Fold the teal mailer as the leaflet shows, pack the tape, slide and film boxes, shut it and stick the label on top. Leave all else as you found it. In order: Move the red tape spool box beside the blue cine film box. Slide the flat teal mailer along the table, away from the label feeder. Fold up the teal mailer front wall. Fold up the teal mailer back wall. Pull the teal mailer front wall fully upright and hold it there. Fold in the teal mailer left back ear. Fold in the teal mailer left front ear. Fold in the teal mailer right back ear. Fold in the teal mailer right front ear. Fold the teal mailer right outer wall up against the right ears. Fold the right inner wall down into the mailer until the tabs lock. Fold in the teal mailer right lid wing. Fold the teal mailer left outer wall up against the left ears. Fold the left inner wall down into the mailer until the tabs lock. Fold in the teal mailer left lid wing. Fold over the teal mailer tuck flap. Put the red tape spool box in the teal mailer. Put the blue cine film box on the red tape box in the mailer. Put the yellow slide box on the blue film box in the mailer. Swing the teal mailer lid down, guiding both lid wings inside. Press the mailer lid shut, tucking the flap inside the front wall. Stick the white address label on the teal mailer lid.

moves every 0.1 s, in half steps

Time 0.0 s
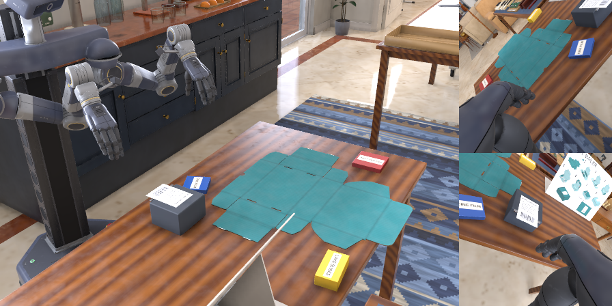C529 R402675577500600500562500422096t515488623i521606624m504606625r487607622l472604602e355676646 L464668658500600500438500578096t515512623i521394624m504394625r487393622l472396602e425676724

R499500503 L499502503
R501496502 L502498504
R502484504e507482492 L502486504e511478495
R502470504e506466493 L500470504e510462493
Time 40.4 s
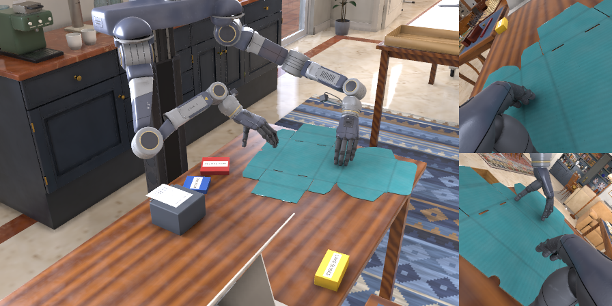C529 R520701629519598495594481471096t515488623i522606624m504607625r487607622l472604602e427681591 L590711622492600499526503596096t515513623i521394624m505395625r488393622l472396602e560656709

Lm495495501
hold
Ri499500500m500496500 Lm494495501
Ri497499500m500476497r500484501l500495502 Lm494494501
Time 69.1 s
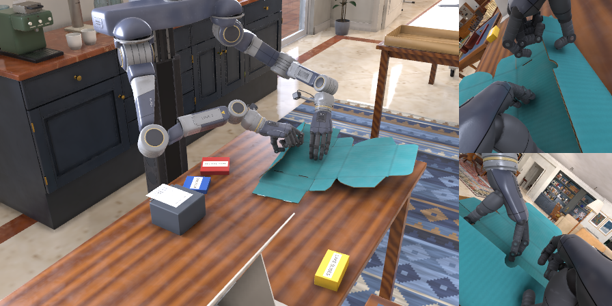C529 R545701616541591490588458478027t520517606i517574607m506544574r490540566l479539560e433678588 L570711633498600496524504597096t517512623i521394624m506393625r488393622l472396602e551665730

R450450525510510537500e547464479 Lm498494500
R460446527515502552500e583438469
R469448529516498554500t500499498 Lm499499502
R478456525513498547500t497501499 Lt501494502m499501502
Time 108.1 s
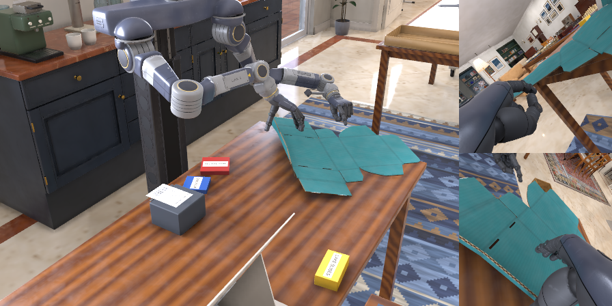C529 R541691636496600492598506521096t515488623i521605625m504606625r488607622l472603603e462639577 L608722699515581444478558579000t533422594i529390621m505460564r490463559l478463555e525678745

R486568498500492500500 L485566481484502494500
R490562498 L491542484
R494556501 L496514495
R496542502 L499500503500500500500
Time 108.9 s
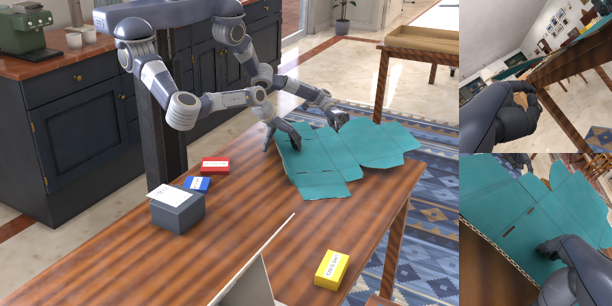C529 R539710636497600492597505525096t515488623i521605625m504605624r488607622l472603603e459648579 L606730696516577438481564574000t533422594i529390621m505460564r490463559l478463555e528679740

R497534497
R495534498m501502502
Ri500502499
Rm501503503 L502504499
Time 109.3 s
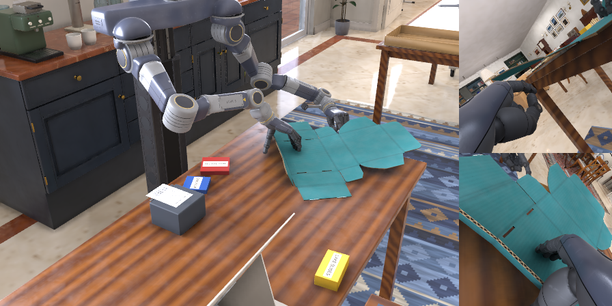C529 R540711636502600493597500525096t515488623i521604625m503604623r488607622l472603603e458650578 L606730696516577438481564574000t533422594i529390621m505460564r490463559l478463555e528679740

hold
Rt499500500i500504498m502505503
Ri500505498
Ri500506498m502506503 L504504498
Rt500501500m502507502 L505504498
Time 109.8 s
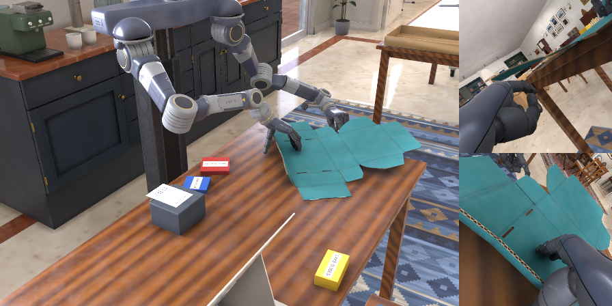C529 R540711636503600493597499525096t515487623i521605625m504603625r488607622l472603603e457650578 L606730696516577438481564574000t533422594i529390621m505460564r490463559l478463555e528680740

R495532498i500502499
Rm501508501 L503504501
Ri500498501m501509501
Rm501510500
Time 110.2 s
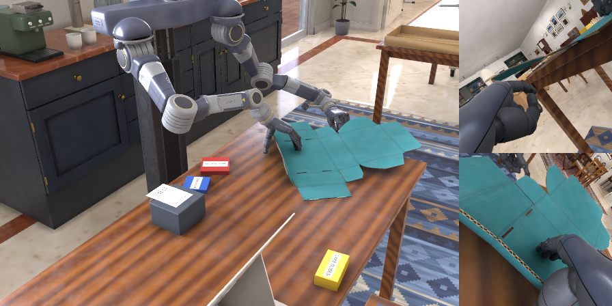C529 R540711636503600493597499525096t515488623i521607624m504603626r488607622l472603603e457650578 L607730696516577438481564574000t533422594i529390621m505460564r490463559l478463555e529679740

hold
Rm501511500
Rm501511500
Rm501512500
hold
Rm501513499
hold
Rm501514499
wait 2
Rm501515498
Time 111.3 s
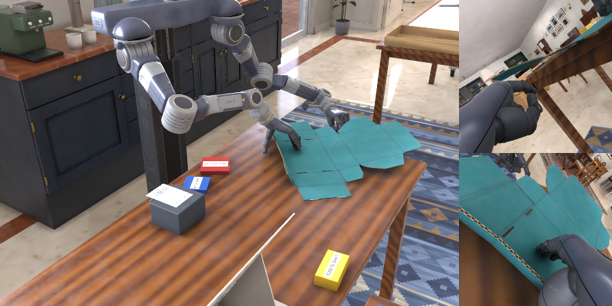C529 R539711635503600493597499525096t515488623i521606624m504604626r488607622l472603603e457650578 L606730696516577438481564574000t533422594i529390621m505460564r490463559l478463555e529679740

hold
hold
hold
Rm501504500
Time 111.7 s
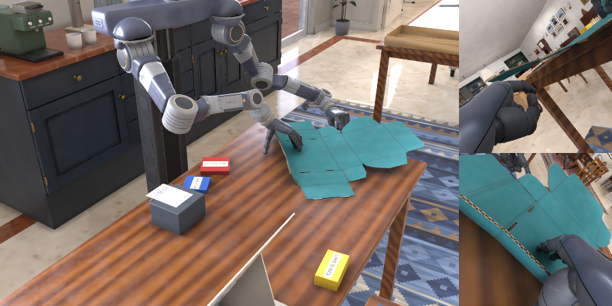C529 R540711636503600493597499525096t515488623i521607624m504616623r488607622l472603603e457650578 L607730696516577438481564574000t533422594i529390621m505460564r490463559l478463555e529679740

Rm501501501
Rm501499502
Ri500498501m501497502
Rm501495503
Ri500498501m501494503
Ri500498501m501492503
Rm501491503
Rm501490503
Rm501489503
Rm501488504
Rm501487504
Rm501485504
Rm501484504
Rm501483504
Ri500501500m501482504
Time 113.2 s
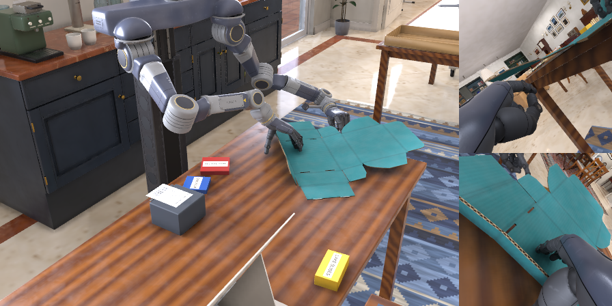C529 R541711636503600493597499525096t515488623i521604625m504612624r488607622l472603603e457650578 L607730696516577438481564574000t533422594i529390621m505460564r490463559l478463555e529679740

Rm501481504
Rm501480504
Rm501479504
Ri501501499m501478504
Rm502477504
Ri501502499m502476504
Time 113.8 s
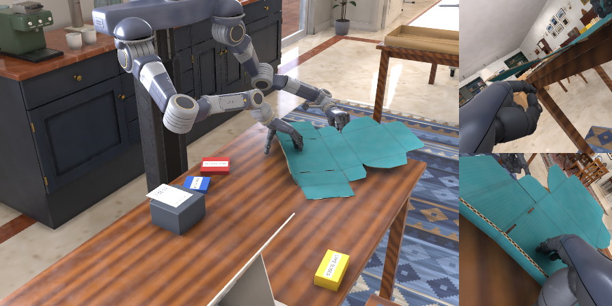C529 R541711636503600493597499525096t515488623i521605624m504611624r488607622l472603603e457650578 L607730696516577438481564574000t533422594i529390621m505460564r490463559l478463555e529679740

Rm502475504
Ri500501500m502474503
hold
Ri499499500m501473503
Rm501472503
hold
Rm502471503
Ri500500501
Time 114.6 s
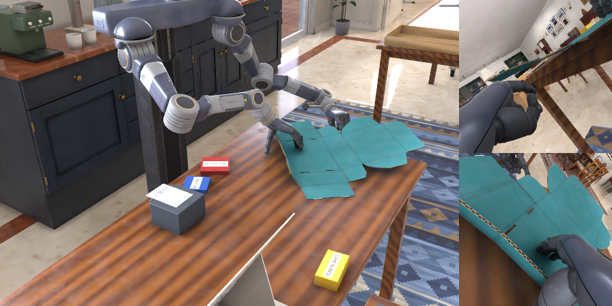C529 R541711636503600493597499525096t515488623i521606623m504610624r488607622l472603603e458650578 L607731696516577438481564574000t533422594i529390621m505460564r490463559l478463555e528679740

Rm502470503
Rm502469503
hold
Rm501468503
hold
Rm501468502
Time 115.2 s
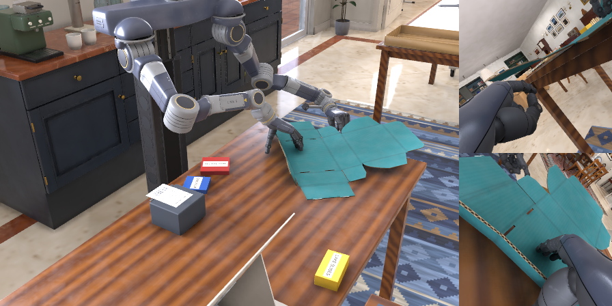C529 R541711636503600493597499525096t515488623i521606624m504609625r488607622l472603603e458650578 L607731696516577438481564574000t533422594i529390621m505460564r490463559l478463555e528679740

hold
Rm502469501
hold
hold
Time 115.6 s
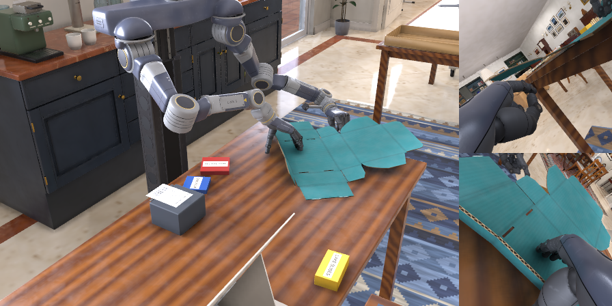C529 R541711636503600493597499525096t515488623i521606624m504604625r488607622l472603603e458650578 L607730696516577438481564574000t533422594i529390621m505460564r490463559l478463555e528679740

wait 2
Rm501474502
hold
Rm501475502
Rm502476502
hold
Rm502477503
Rm501477503
hold
Rm501478502
hold
Rm501479502
hold
Rm501480502
hold
Rm501481503
hold
Rm501482503
hold
Rm501482502
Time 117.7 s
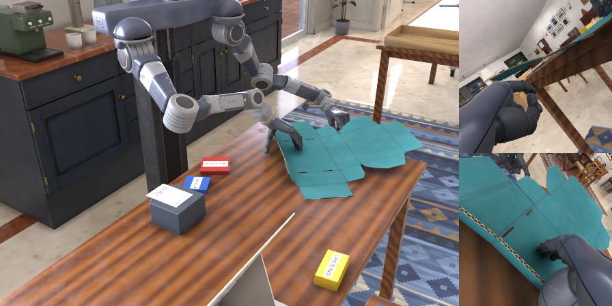C529 R541711636503600493597499525096t515488623i521606624m504605626r488607622l472603603e457650578 L607730696516577438481564574000t533422594i529390621m505460564r490463559l478463555e528679740

hold
Rm501483502
hold
hold
Rm501484503
hold
hold
Rm501485503
hold
hold
Rm501485503
hold
Rm501486503
hold
hold
hold
Rm501487503
hold
hold
hold
hold
Rm501488503
hold
hold
hold
hold
Rm501488502
Rm501489502
hold
hold
hold
Rm501489504
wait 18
Rm501489503
hold
hold
hold
Rm502490504
hold
hold
Rm501490503
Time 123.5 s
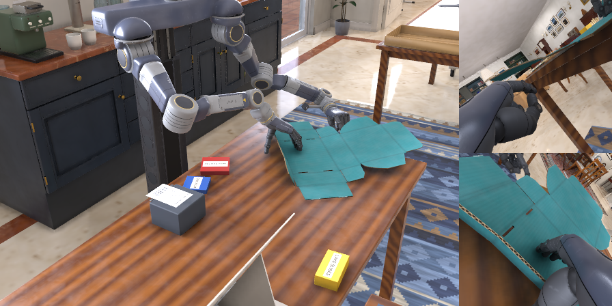C529 R540711636503600493597499525096t515488623i521606624m505606626r488607622l472603603e457650578 L607730696516577438481564574000t533422594i529390621m505460564r490463559l478463555e529679740

hold
L503502483
L506502451
L510502425
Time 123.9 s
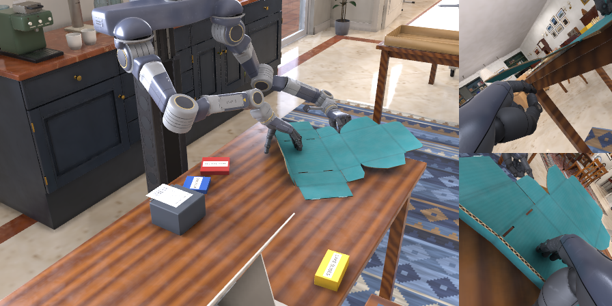C529 R541711636503600493597499525096t515488623i521606624m504606626r488607622l472603603e457650578 L608730689516577438481564574000t533422594i529390621m505460564r490463559l478463555e529680739

L513502413e507506477
L511498414e510504478
L510490421497500499500e506504480
Rm501491502 L507478442
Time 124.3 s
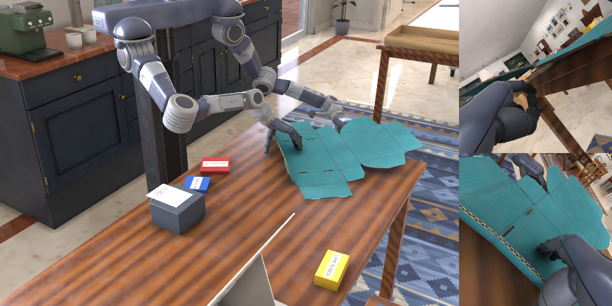C529 R541711636503600493597499525096t515488623i521606624m504606626r488607622l472603603e457650578 L610729674516576437481565574000t533422594i529390621m505460564r490463559l478463555e530681733

L502464471495500498500
L499454492
L493452499
L488452499i499501501
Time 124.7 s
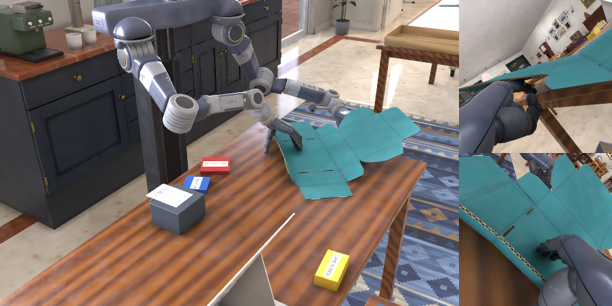C529 R541711636503600493597499525096t515488623i521606624m504606625r488607622l472603603e457650578 L610720670517575436481566572000t533422594i529390621m505460564r490463559l478463555e527683734

L484454498
L477456497504500500500e475504522
Rm501491504 L471460498508500503500
L466462498511500504500
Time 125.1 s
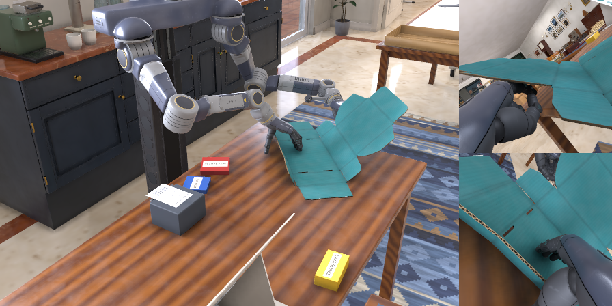C529 R540711636503600493597499525096t515488623i521606624m504606625r488607622l472603603e457650578 L604709669516577439480563575000t533422594i528391622m505460564r490463559l478463555e522684738

L464464499512500503500i501499499
L472472497510502502500i501498499
L486488498
Li501497499
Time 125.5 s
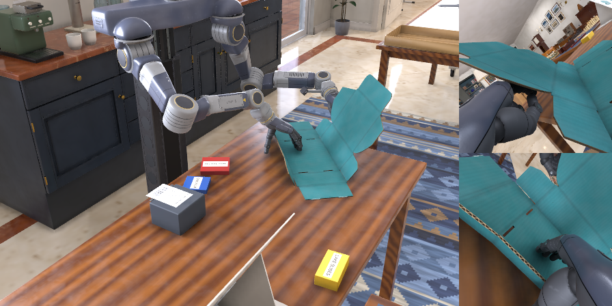C529 R540711636503600493597499525096t515488623i521606624m504606625r488607622l472603603e457650578 L600704669515581443480559578000t533422594i528390622m505460564r490463559l478463555e518684741

L499502498500500500500
hold
Li502499499
hold
hold
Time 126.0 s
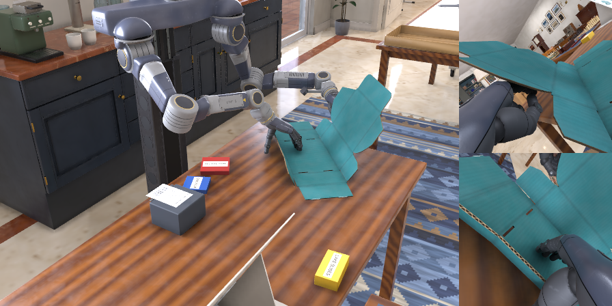C529 R540711636503600493597499525096t515488623i521606624m504606625r488607622l472603603e457650578 L600704669515581443480559578000t533422594i529391621m505460564r490463559l478463555e518684741

Li501498499
Rm500491503
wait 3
Rm501491502
hold
Li500498500
hold
hold
Rm501491504
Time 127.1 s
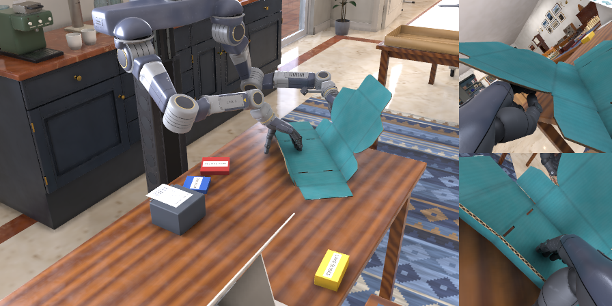C529 R540711636503600493597499525096t515488623i521606624m504606625r488607622l472603603e457650578 L600704669515581443480559578000t533422594i528388621m505460564r490463559l478463555e518684741

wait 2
Rm502491503
Li501501499
hold
Li502500499
hold
Li501500500
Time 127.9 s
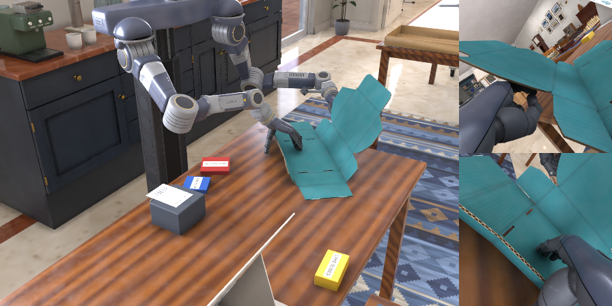C529 R541711636503600493597499525096t515488623i521606624m504606625r488607622l472603603e457650578 L600704669515581443480559578000t533422594i529392621m505460564r490463559l478463555e518684741

hold
Rm501491504
hold
Li501499500
hold
Li501498500
Li501497499
Rm501492503
Li500499500
Rm501492502 L491498500502506499500
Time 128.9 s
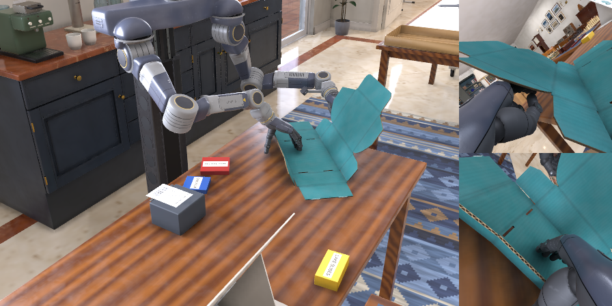C529 R540711636503600493597499525096t515488623i521606624m504606626r488607622l472603603e457650578 L600704669514581443480559578000t533422594i529388621m505460564r490463559l478463555e518684741

L473492499506520499500
L461488496509530500500
L455488494507534501500
L455492492506534499500e526478514
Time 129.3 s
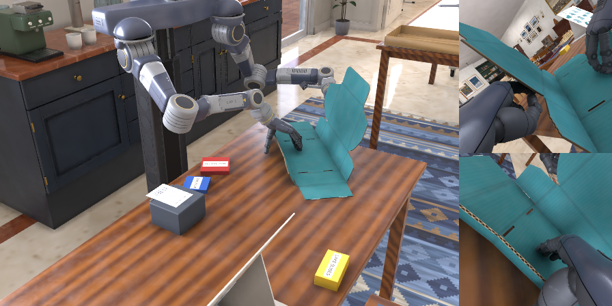C529 R540711636503600493597499525096t515488623i521606624m504606625r488607622l472603603e457650578 L593702669503583445494555583000t533422594i528389621m505460564r490463559l478463555e521681743

L457500489506534499500i502501499e527480512
L457508489506532499500e524484505
Rm500492503 L457520489506530499500i503501500e518490501
L459526492508522499500
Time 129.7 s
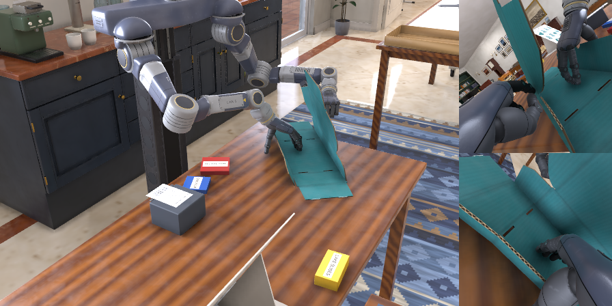C529 R540711636503600493597499525096t515488623i521606624m504606625r488607622l472603603e457650578 L582703666490586450516551584000t533422594i528387620m505460564r490463559l478463555e526678744

L459530497510508498500i504502501
L460530498512496497500i503504501
L467528500510492498500
Rm501491504 L478522499508494499500i501504502
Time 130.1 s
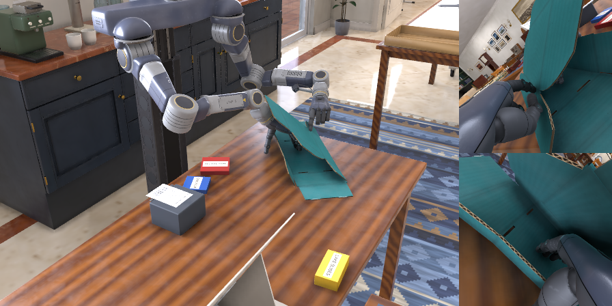C529 R540711636503600493597499525096t515488623i521606624m503607625r488607622l472603603e457650578 L574708667492589455514545588000t533422594i530386619m505460564r490463559l478463555e519682744

Li501504502
L495510498
Rm502491503 Li502507503
Li502508503
Lt500501501i502509503
Li502510504
Li502510504
Lt501501501i502511504
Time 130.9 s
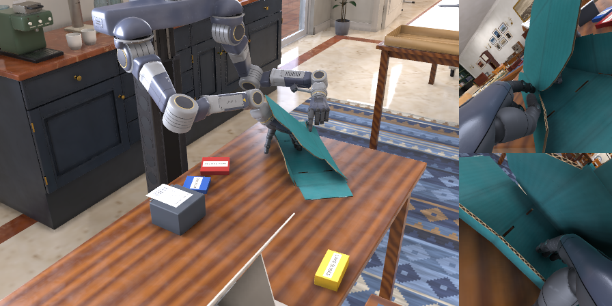C529 R540711636503600493597499525096t515488623i521606624m504606625r488607622l472603603e457650578 L574708667492589455513546588000t532422594i529387620m505460564r490463559l478463555e517683744

Li502511504
Li502512504
Lt501501501
Li502513504
Li501514504
hold
L495512498509500496500i501515504
L493514499514500496500
L493518499515502495500i501516505
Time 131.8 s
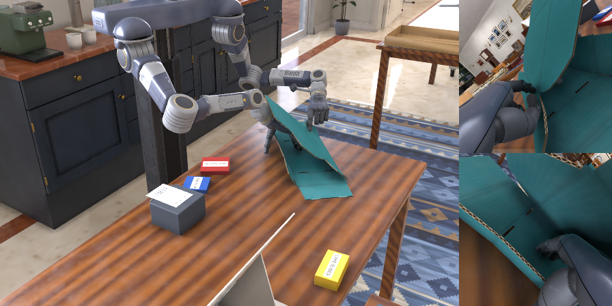C529 R540711636503600493597499525096t515488623i521606624m504607625r488607622l472603603e457650578 L573708667493590457512543589000t532422595i529387620m505460564r490463559l478463555e516683744

L491520500517502494500i502515505
Rm501491502 Li501516505
Lt502502501i501518505
L494522496510504498500
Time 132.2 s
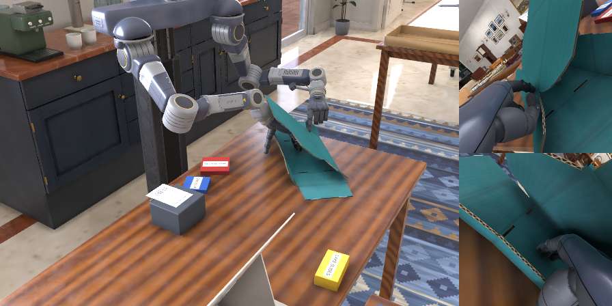C529 R540711636503600493597499525096t515488623i521606624m504607625r488607622l472603603e457650578 L573708667494592460512540591000t532421594i529386619m505460564r490463559l478463555e516682745

L496520495t502503502i501519506
L515506495497510499500
L540488497483514501500i501520506
Rm501490504 L561472503480500500500t501501501i501520505
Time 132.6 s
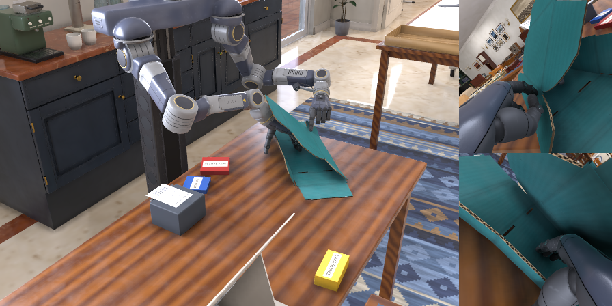C529 R540711636503600493597499525096t515488623i521606624m504607624r488607622l472603603e457650578 L577707666490589455516546587000t534424595i530399624m505460564r490463559l478463555e522681744

L565464508485484500500t499499500i500509502e528484503
Rm501490504 L564480515491468500500t499498499i501501500e501494506
L562500520497458499500i501497499e482508504
L554526528505462498500i500490497e479510503
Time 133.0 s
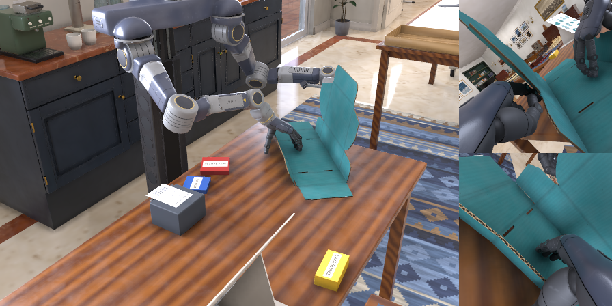C529 R540711636503600493597499525096t515488623i521606624m504607625r488607622l472603603e457650578 L591702669500585447498553585000t533422594i531406625m505460564r490463559l478463555e523680744

L544546535511472500500i498486497e488504503
L536554536514478502500i498489497
L533550533513482501500i499493498
L521534521509490500500
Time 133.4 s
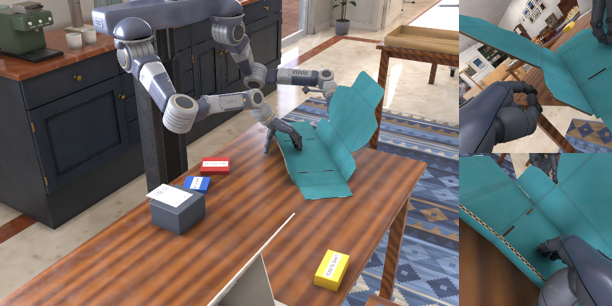C529 R540711636503600493597499525096t515488623i521606624m504607625r488607622l472603603e457650578 L600712677509589455483545587000t533422594i529392622m505460564r490463559l478463555e521681745

hold
hold
hold
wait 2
L497502499
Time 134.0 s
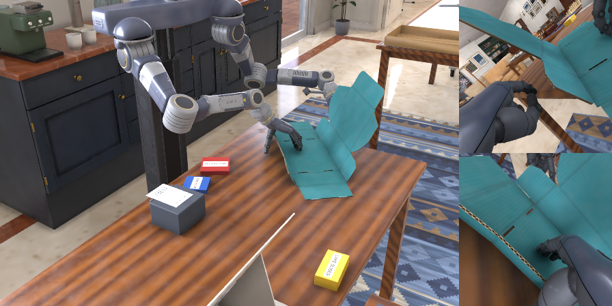C529 R540711636503600493597499525096t515488623i521606624m504607625r488607622l472603603e457650578 L601714678509590457481544588000t533422594i529391621m505460564r490463559l478463555e522680745

hold
hold
L499502498
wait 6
Rm500490503
hold
hold
hold
hold
Rm501490503
hold
hold
hold
hold
hold
Rm502490503
hold
hold
Rm501490504
L500502500
hold
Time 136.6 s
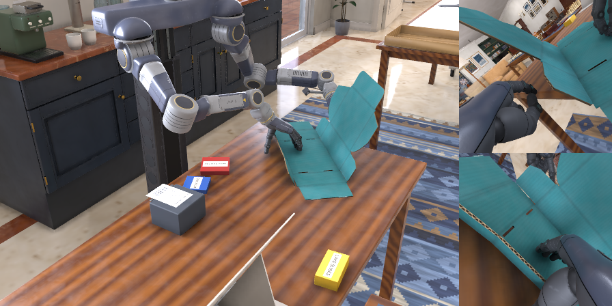C529 R540711636503600493597499525096t515488623i521606624m504606626r488607622l472603603e457650578 L600714678509590457481544588000t533422594i529391621m505460564r490463559l478463555e521681744

Rm501490503
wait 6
Rm501491502
hold
R489526496t500510501i500492501m500491501r500495500l500496502 L501502506
R489504496498502514500m500493500 L502500530
R491484489499504513500t500509501i500493501m500493501r500495500l500495502 L502498554
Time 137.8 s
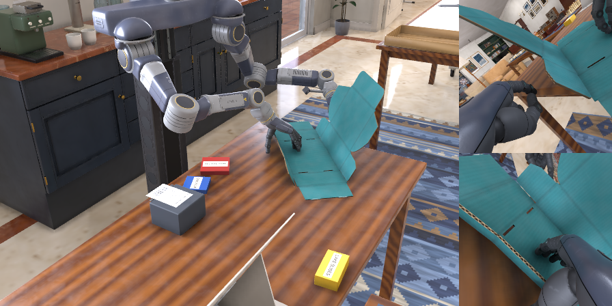C529 R540710635500600493597502524089t515497624i521599625m504603625r488602622l473597606e458650578 L601714682509590457481544588000t533422594i529390621m505460564r490463559l478463555e521680745

R495480469503510507500t500507501i500494501m500493501r500495500l500495502 L503494565
R499486450507516501500t500507500i500495500m500494500r500495500l500495502 L505490564502504499500e509478525
R500498441510518498500r500495500l499494502e467498480 L512478541509518500500e545456526
R503504444509516496500t500505500i500497500m500495500r500495500l499495501e468500484 L523468516516530502500
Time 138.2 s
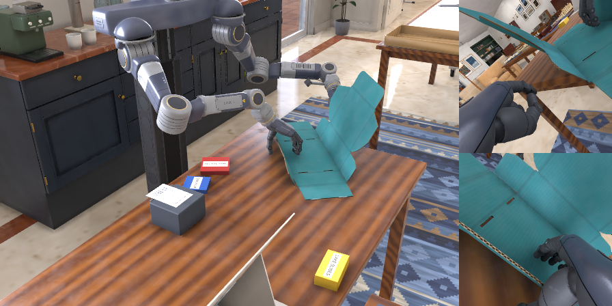C529 R540708626499600498599501515075t515505624i521593625m504596625r488596622l473588609e453649575 L603711693507591459486542590000t533422594i529390621m505460564r490463559l478463555e524676750

R502506466505510498500t500506500i500496500m500495500r500495500l499498500 L527462492518536501500
Ri500496500m500495500r500495500l500501499 L525464482518534501500
Rt500504500i500496500m500495500r500495500l499503498 L514478487511520500500
R496500502t500504500i501496500m500495500r500495500l499503498
